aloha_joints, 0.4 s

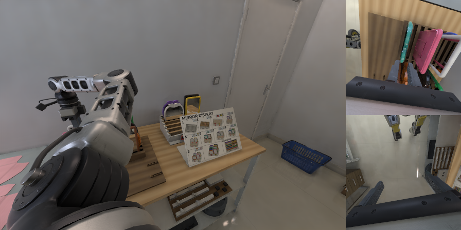R joints 127 37 -90 113 -54 98 -102, 323 -110 404, 0 0 -100, 0 100 0, 110. L joints 121 56 73 73 71 87 37, -1 709 272, 0 0 -100, 20 98 0, 22. Torso joints 477. Base. Head 55 25. Camera 93 76 563, 52 74 -42, 82 -57 0
[2.117, 0.984, 1.267, 1.272, 1.243, 1.510, 0.649, 0.20, 2.211, 0.643, -1.573, 1.966, -0.946, 1.713, -1.772, 1.00, 0.477, 0.000, 0.000, 0.000, 0.961, 0.436]

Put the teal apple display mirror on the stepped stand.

[2.156, 1.061, 1.201, 1.230, 1.260, 1.523, 0.609, 0.20, 2.211, 0.643, -1.573, 1.966, -0.947, 1.714, -1.772, 1.00, 0.477, 0.000, 0.000, 0.000, 0.960, 0.436]
